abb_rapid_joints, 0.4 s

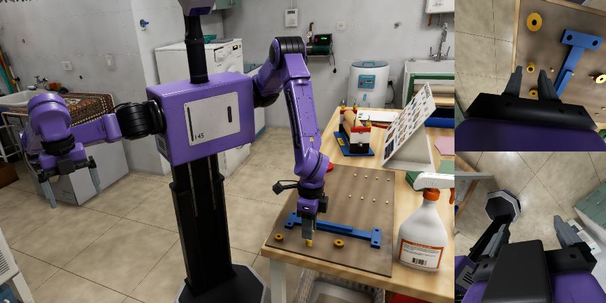R joints 114 118 96 132 -5 -163 90, 259 -460 269, 0 0 -100, 0 -100 0, 94. L joints 131 -13 16 94 5 -43 70, 503 83 65, 0 0 -100, -56 83 0, 34. Torso joints 803. Base. Camera 1044 -433 661, -81 42 -42, 49 87 -9
T_ROB_R: MoveAbsJ [114.4,117.8,95.9,132.4,-5.4,-163.4,90.5], vmax, fine, tool0;
T_ROB_R: g_MoveTo 94.0;
T_ROB_L: MoveAbsJ [131.5,-12.6,15.8,93.7,5.2,-43.1,70.0], vmax, fine, tool0;
T_ROB_L: g_MoveTo 34.0;
Set_torso [803.4];
Set_base [0.0,0.0,0.0];

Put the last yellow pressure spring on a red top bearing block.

T_ROB_R: MoveAbsJ [114.4,117.7,95.9,132.4,-5.4,-163.4,90.5], vmax, fine, tool0;
T_ROB_L: MoveAbsJ [130.0,-12.9,15.4,93.4,4.5,-41.4,69.7], vmax, fine, tool0;
